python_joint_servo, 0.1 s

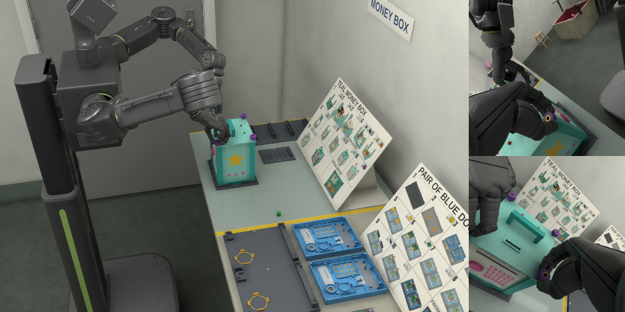R joints 118 26 -122 135 59 -76 122, 414 -70 186, 0 -1 -100, 99 -13 0, 13, tips 10 26 104, 20 50 105, 6 53 106, -8 34 48, -18 34 44. L joints 101 45 -108 113 121 -50 -50, 411 68 187, 0 0 -100, 24 97 0, 12, tips 14 -29 104, 20 -51 105, 5 -55 105, -9 -36 47, -18 -35 43. Torso joints 732. Base. Camera 198 -1426 1092, 16 80 -58, 98 -21 -2
right.servo_j([2.054, 0.458, -2.132, 2.361, 1.036, -1.330, 2.129])
right.gripper.move(0.013)
right.move_thumb(0.010, 0.026, 0.104)
right.move_index(0.020, 0.050, 0.105)
right.move_middle(0.006, 0.053, 0.106)
right.move_ring(-0.008, 0.034, 0.048)
right.move_little(-0.018, 0.034, 0.044)
left.servo_j([1.763, 0.787, -1.886, 1.975, 2.120, -0.876, -0.877])
left.gripper.move(0.012)
left.move_thumb(0.014, -0.029, 0.104)
left.move_index(0.020, -0.051, 0.105)
left.move_middle(0.005, -0.055, 0.105)
left.move_ring(-0.009, -0.036, 0.047)
left.move_little(-0.018, -0.035, 0.043)
torso.move(0.732)
base.move(0.000, 0.000, 0.000)

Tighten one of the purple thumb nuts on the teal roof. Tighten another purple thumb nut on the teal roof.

right.servo_j([2.073, 0.454, -2.151, 2.365, 1.030, -1.299, 2.118])
right.gripper.move(0.000)
right.move_thumb(0.010, 0.025, 0.104)
right.move_index(0.020, 0.051, 0.105)
right.move_middle(0.007, 0.053, 0.106)
right.move_ring(-0.008, 0.033, 0.049)
left.servo_j([1.764, 0.786, -1.885, 1.974, 2.121, -0.878, -0.876])
left.gripper.move(0.000)
left.move_thumb(0.014, -0.028, 0.104)
left.move_index(0.020, -0.052, 0.105)
left.move_middle(0.004, -0.055, 0.105)
